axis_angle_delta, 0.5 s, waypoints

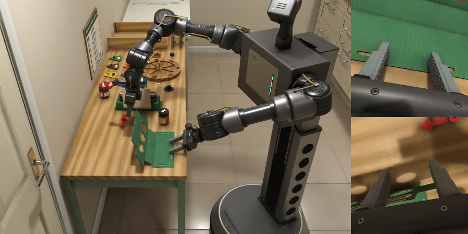R 624 -320 140, 15 -7 -99, -43 -90 0, 58. L 481 -134 17, 81 -34 -48, -39 -92 0, 60. Base. Camera 931 1098 1141, -29 -76 -59, -93 36 -1

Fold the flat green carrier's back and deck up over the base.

right position: 0.2 -0.2 -0.6; rotation: -0.10 0.09 0.99 2.7
left position: 0.0 0.1 -1.0; rotation: 0.39 0.92 -0.07 1.8; gripper: 6.0
base: 0.0 0.0 0.0
